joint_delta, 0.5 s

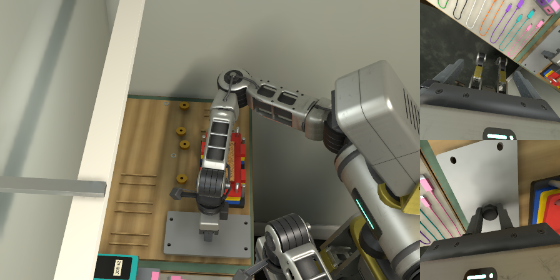R joints 80 55 -91 118 -99 85 -96, 378 -208 863, -1 0 -100, -34 -94 1, 31. L joints 109 30 -81 111 -67 101 -95, 347 74 1075, 0 0 -100, 0 -100 0, 110. Torso joints 379. Base. Camera 655 486 2103, -23 -60 -76, -95 31 4

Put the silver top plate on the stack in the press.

R539507528512546541591469 L499501499502499499501500 T501 B500500500
